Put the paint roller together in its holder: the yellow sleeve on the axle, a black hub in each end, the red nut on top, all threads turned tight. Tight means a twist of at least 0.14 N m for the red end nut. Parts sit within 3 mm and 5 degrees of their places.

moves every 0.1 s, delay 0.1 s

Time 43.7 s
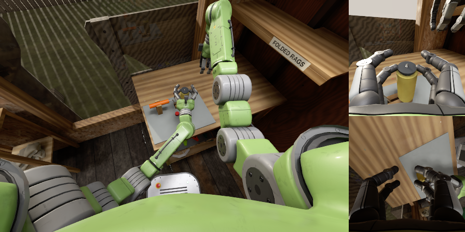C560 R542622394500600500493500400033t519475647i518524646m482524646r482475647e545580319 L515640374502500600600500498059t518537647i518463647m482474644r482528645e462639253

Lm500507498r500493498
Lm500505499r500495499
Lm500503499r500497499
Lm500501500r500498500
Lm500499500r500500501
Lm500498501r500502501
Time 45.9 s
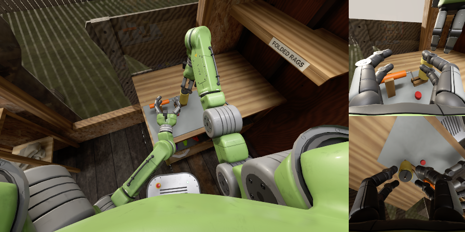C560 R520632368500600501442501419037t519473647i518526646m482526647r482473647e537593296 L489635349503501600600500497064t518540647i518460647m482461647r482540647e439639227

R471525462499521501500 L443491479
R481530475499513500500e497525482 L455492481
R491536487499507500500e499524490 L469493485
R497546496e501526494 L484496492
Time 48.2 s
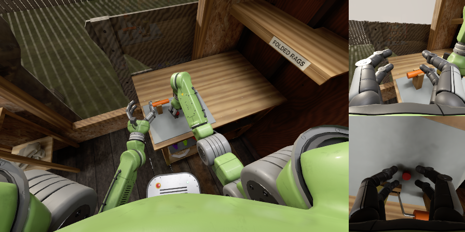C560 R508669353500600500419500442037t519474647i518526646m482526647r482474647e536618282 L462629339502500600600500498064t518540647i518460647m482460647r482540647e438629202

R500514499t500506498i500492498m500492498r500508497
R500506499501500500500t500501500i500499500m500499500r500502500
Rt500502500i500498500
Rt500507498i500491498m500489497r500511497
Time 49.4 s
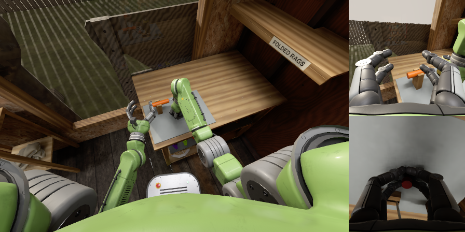C560 R508676353500600500419500442001t519490643i518506642m482518646r482482646e536621281 L462629339502500600600500498064t518540647i518460647m482460647r482540647e438629202

R500476499t500504498i500495498m500484494r500516494
R500460499t500517492i500478489m500471486r500529486
R500448499t499523488i500468481m500462478r500539478
R500449501500492500500t500516492i500478486m500464479r500537479
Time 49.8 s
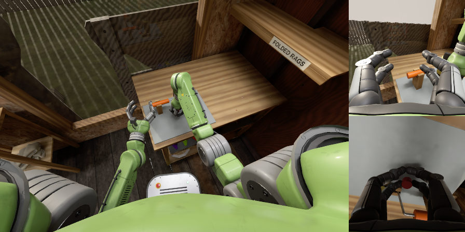C560 R508664352500600501419500442000t519493641i518504640m482517646r482483646e536618281 L462629338502500600600500498064t518540647i518460647m482460647r482540647e438629202

R501459502499481500500t500507496i500489494m500472486r500528486 L501499499
R502469505499466499500t500501499i500498499m500481492r500519492 L509504503
R502473509500453500500t500494502i500508503m500491497r500509497 L521509508
R502477512500445500500t500490504i500514506m500497500r500503500 L534515512
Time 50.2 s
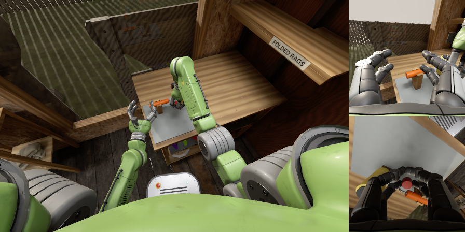C560 R508648354500600500443500418000t519492642i518504640m482517646r482483646e535607285 L464630340502500600600500498064t518540647i518460647m482460647r482540647e438630203

R503480513500443500500t500492503i500511504m500496499r500504499 L543519513
R503482513500443500500t500505498i500493497m500482493r500518493 L548522513
R503483513500443500500t500519491i500474486m500468483r500532483 L550522513
R503485512501443500500t500523488i500469481m500461477r500538477e498486512 L550521513e508508523
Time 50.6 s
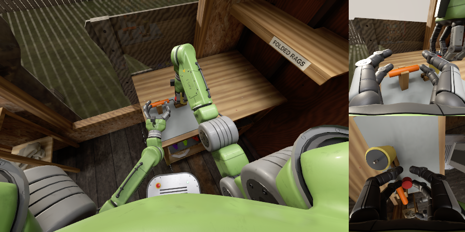C560 R509640360500600499521500402005t519488643i518509643m482518646r482483646e535596289 L482639345502499600600500498064t518540647i518460647m482460647r482540647e435637218

R503485513501442500500t500514492i500480487m500463479r500536479e498491513 L549522514e523508537
R503486513501443500500t500507496i500490494m500472486r500528486e498488513 L547521518
R504487514500443500500t499500500i500499500m500481493r500519493e499487514 L546521521e519505521
R504487516500443501500t500493503i500508504m500491497r500509497e499489516 L542519528e517501517
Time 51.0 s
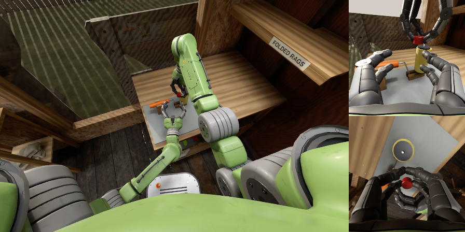C560 R510635365500600500585500448000t519493641i518504640m482517645r482483645e534591294 L502648352502499600600500498064t518540647i518460647m482460647r482540647e444641234

R503487517500442501500t500489504i500514506m500497500r500503500 L537517535
R503489519501442500500t500492503i500512504m500496499r500505499 L526511539
R504490522501443500500t500505498i500494497m500482493r500518493 L513505537t500499500i500501500m500501500r500499500
R504497520501451500500t500519491i500476487m500469484r500531484 L504502532t500493500i500507500m500505500r500495500
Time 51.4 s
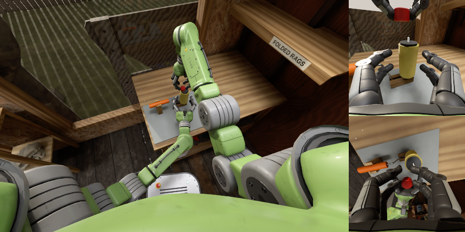C560 R511630373500600499596500527016t518483645i518515645m482518646r482482646e533584300 L515654366502499600600500498064t518540647i518460647m482460647r482540647e458641248

R502505514501462500500t500524487i500468481m500462477r500538477 L500500527t500490500i500510500
R501508507500477500500t500515492i500479487m500464479r500536479e499515510 L499499517t500495500i500505500m500505500r500495500e506497510
R500503502500490500500t500507497i500490495m500472486r500528486 Lt500496500i500501500m500505500r500495500
Rt500499500i500499500m500481492r500519492 Lt500501500m500505500r500495500
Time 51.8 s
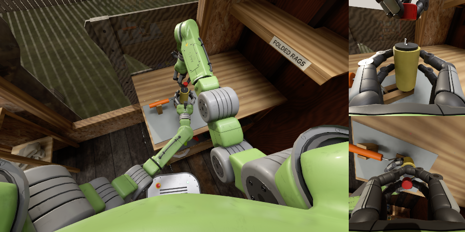C560 R512631379500600499573500568000t518493641i518503639m482517645r482483645e533581305 L515654376502500600600500498051t518533647i518465647m482465647r482535647e464639256

Rt500493502i500509504m500491497r500509497 Lt500497499i500505499m500504499r500496499
Rt500489504i500515506m500497500r500503500 Lt500486496i500522494m500520495r500482495
Rt500492503i500512505m500496499r500505499 L500499500t500475493i500535488m500533489r500468489
Rt500506497i500492496m500481492r500519492 Lt500474491i500537486m500536487r500465487
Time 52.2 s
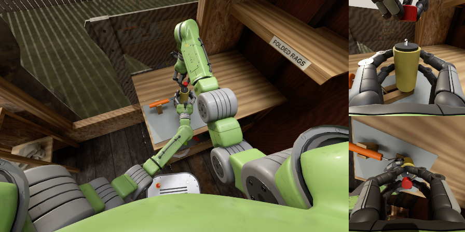C560 R512631379500600499573500569013t518484644i518513644m482518646r482482646e532583306 L515654376502500600600500498048t518531646i518467646m482467646r482531646e464639256

Rt500520490i500473484m500467482r500533482 Lt500476493i500534488m500533489r500468489
Rt500524488i500468480m500462477r500538477 Lt500479494i500532490m500531490r500472491
R500499498t500514493i500480488m500463479r500537479 Lt500481494i500529491m500528491r500475492
Rt500507497i500490495m500472486r500529486 Lt500483495i500527492m500526492r500476493
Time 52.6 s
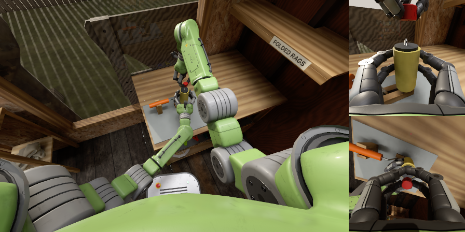C560 R512631379500600499573500568000t518493641i518503639m482517645r482483645e532583306 L515654376502500600600500498047t518530646i518467646m482468646r482530646e464639256

Rt500499500i500499500m500481492r500520492 L499499498i500526493m500525493r500477494
Rt500493503i500508504m500490497r500510497 Lt500484496i500525493m500524493r500478494
Rt500489504i500515506m500498500r500503500
Rt500492503i500512505m500496499r500505499
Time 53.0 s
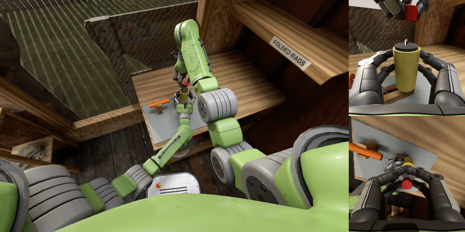C560 R512631379500600499573500568002t518489643i518507641m482518646r482482646e532583306 L515654376502500600600500498047t518530646i518467646m482468646r482531646e464639256

Rt500506497i500492496m500480492r500520492 L500499499
Rt500520490i500473484m500466482r500534481 Lm500523494r500479494
Rt500523488i500468481m500462478r500538477 Li500524494
Rt500514493i500481489m500464479r500536479
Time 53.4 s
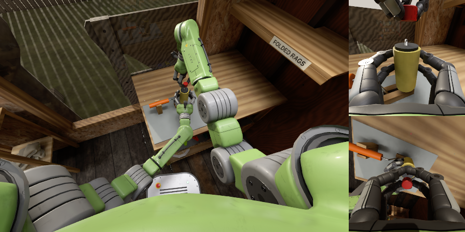C560 R512631379500600499573500568000t518493641i518503639m482517646r482483646e532583306 L515654376502500600600500498047t518531646i518467646m482468646r482531646e464639256

Rt500506497i500491496m500472486r500528486 Lt500484496
Rt500499500i500500501m500481492r500519492
Rt500493503i500509504m500491497r500509497
Rt500489504i500515506m500497499r500502499
Rt500496502i500507503m500491497r500509497
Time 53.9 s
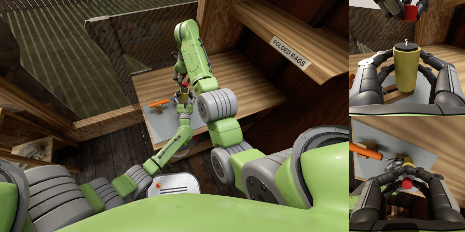C560 R512631379500600499573500568003t518488643i518507642m482518646r482483646e532583306 L515654376502500600600500498047t518531646i518467646m482468646r482531646e464639256

Rt500510496i500487494m500476490r500524490
Rt500523488i500470482m500463479r500537479
Rt500521489i500472483m500462478r500538478
Rt500511494i500484490m500466481r500534481
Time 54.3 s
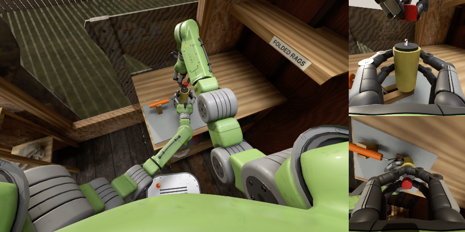C560 R512631379500600499573500568000t518493641i518503639m482517645r482483646e532583306 L515654376502500600600500498047t518531646i518467646m482468646r482531646e464639256

Rt500505498i500493497m500474488r500526488
Rt500498501i500502502m500484494r500517494
Rt500491503i500511505m500493498r500507498
Rt500489503i500514505m500497499r500503499
Rt500494502i500508503m500493498r500507498
Rt500509497i500489495m500480492r500521492
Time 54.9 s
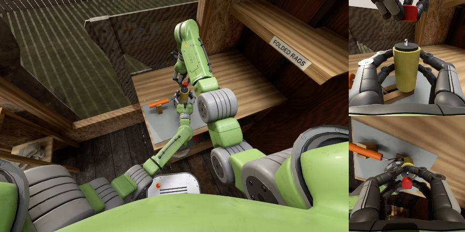C560 R512631379500600499573500568014t518484644i518514644m482518646r482482646e532583306 L515654376502500600600500498047t518531646i518467646m482468646r482531646e464639256

Rt500521490i500472484m500467482r500534482
Rt500523488i500470481m500462477r500538477
Rt500514492i500481488m500463478r500537478
Rt500507496i500489494m500470485r500529485
Rt500501499i500498499m500479491r500520491
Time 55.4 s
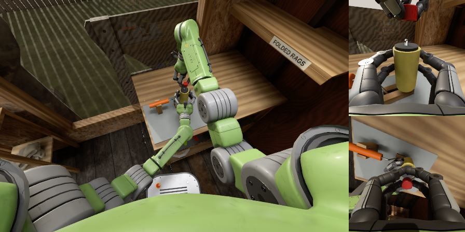C560 R512631379500600499573500568000t518493641i518503639m482517645r482483646e532583306 L515654376502500600600500498047t518531646i518467646m482468646r482531646e464639256

Rt500494502i500507503m500489496r500511496
Rt500489504i500515506m500497499r500502499
Rr500503499
Rt500504499i500496499m500483494r500517494
Rt500519492i500475487m500469485r500532484
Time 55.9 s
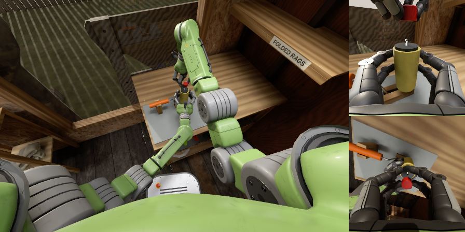C560 R512631379500600499573500568016t518483645i518515644m482518646r482481646e532583306 L515654376502500600600500498047t518531646i518467646m482468646r482531646e464639256

Rt500524487i500467480m500462478r500539477
Rt500516491i500477486m500463479r500537478
Rt500511494i500485491m500467482r500534481
Rt500504498i500493497m500475488r500525488
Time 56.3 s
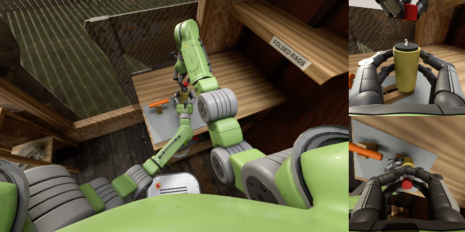C560 R512631379500600499573500568000t518493641i518503639m482517645r482483646e532583306 L515654376502500600600500498047t518531646i518467646m482468646r482531646e464639256

R500500499t500497501i500502502m500484494r500516494
R499506501t500490503i500512505m500494498r500506498
R499513503t500489503i500515505m500497499r500503499
R499516502t500494502i500509503m500494498r500506498
R499514501t500510496i500488494m500479491r500521491
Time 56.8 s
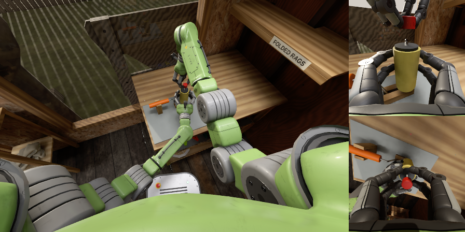C560 R512635380500600499573500568016t518483644i518515644m482518646r482482646e532584307 L515654376502500600600500498047t518531646i518467646m482468646r482531646e464639256

R499512499t500522490i500471484m500466482r500535481
R500511498t500523489i500469482m500462478r500538478
R500507498t500513493i500482489m500464479r500536479
Rt500506497i500491496m500472487r500528487
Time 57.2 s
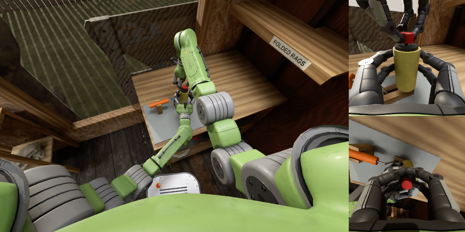C560 R512640380500600499573500568000t518493641i518503639m482517645r482483645e532588306 L515654376502500600600500498047t518531646i518467646m482468646r482531646e464639256

Rt500499500i500500501m500482492r500519492
Rt500492503i500509504m500491497r500509497
Rt500489504i500515506m500498500r500503500
Rt500494503i500510504m500494499r500506499
Rt500508497i500490495m500479491r500522491
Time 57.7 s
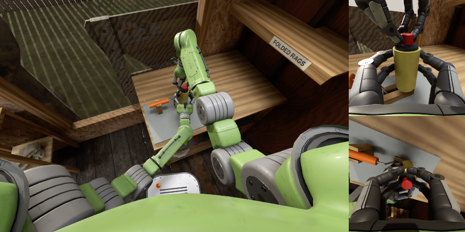C560 R512640380500600499573500568008t518486644i518510643m482518646r482482646e532588307 L515654376502500600600500498047t518531646i518467646m482468646r482531646e464639256

Rt500522489i500471483m500465481r500535481
Rt500522488i500469481m500462477r500538477
Rt500512493i500482489m500465480r500535480
Rt500505497i500492496m500474487r500527487
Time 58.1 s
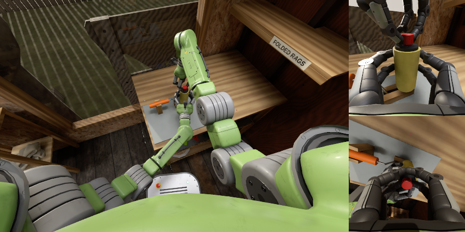C560 R512640380500600499573500568000t518493641i518503639m482517645r482483646e532588306 L515654376502500600600500498047t518531646i518467646m482468646r482531646e464639256

Rt500499500i500501501m500483493r500518493
Rt500492503i500511505m500493498r500508498
Rt500489504i500515506m500498499r500503499
Rt500492503i500512504r500503499
Rt500507497i500491496m500481492r500519492
R501500499500504500500t500521490i500472485m500467483r500533483
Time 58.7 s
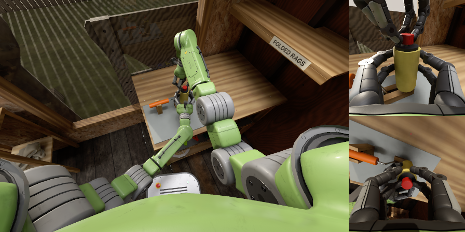C560 R512640380500600499573500568017t518483645i518516645m482518646r482482646e532588307 L515654376502500600600500498047t518531646i518467646m482468646r482531646e464639256

R503500501501524500500t500524488i500468481m500462478r500538478
R506500503501547500500t500515492i500479487r500538478
R508499503500560500500t500508496i500488494m500470485r500531485
R510499501500563500500t500501499i500497499m500479491r500522491
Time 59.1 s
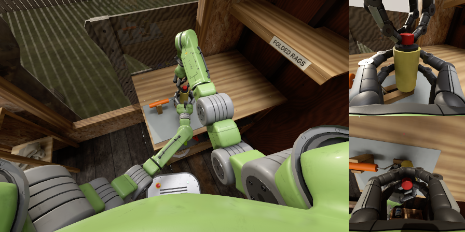C560 R513640381500600500591500541000t518493641i518503639m482516645r482483645e533590307 L515654376502500600600500498047t518531646i518467646m482468646r482531646e464639256

R510499498500563499500t500495502i500506503m500488496r500512496
R509500496500563499500t500489504i500515506m500498500r500503499
R508500494500563500500
R507500492500562500500t500503499i500496498m500484494r500517494
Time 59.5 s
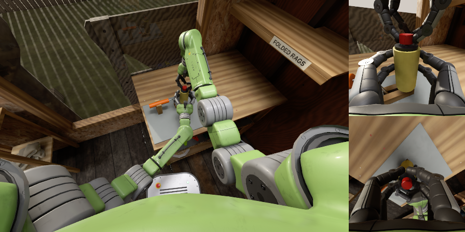C560 R517640381500600499589500454005t518488643i518509642m482518646r482482646e534595308 L515654376502500600600500498047t518531646i518467646m482468646r482531646e464639256

R505500490500562499500t500518492i500475487m500469485r500531485
R503500489500563499500t500524488i500467480m500462478r500539478e502506494
R501500489500563499500i500477486e501500492
R499500489500562500500t500509495i500488493m500470484r500530484e501498491 Le500500501
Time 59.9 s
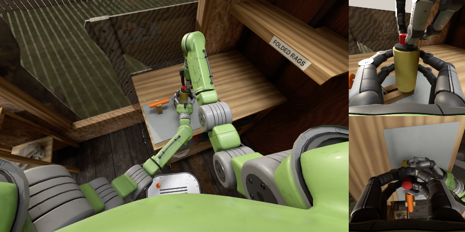C560 R520641378500600500519500402000t518493641i518503639m482517646r482483646e535600305 L515654376502500600600500498047t518531646i518467646m482468646r482531646e464639256

R496500489500563500500t500502499i500497499m500478491r500521491e500499493
R494499490500563500500t500495502i500506503m500488496r500512496e498499495
R493499492499563500500t500489504i500515506m500497500r500502500e497499497
R491500494499563500500r500503499e497499499
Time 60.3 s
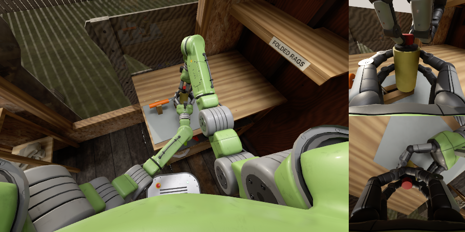C560 R518641374500600500436500423000t518491642i518505640m482517646r482483646e535601302 L515655376502500600600500498047t518531646i518467646m482467646r482531646e464640256

R490500496500563499500t500502499i500498499m500485494r500515494e496500500
R490500497500563499500t500517493i500478489m500471486r500529486e495501502
R490500499500563500500t500524487i500467480m500462477r500538477e495500503
R490500502500563500500t500517491i500475485r500538478e496498505
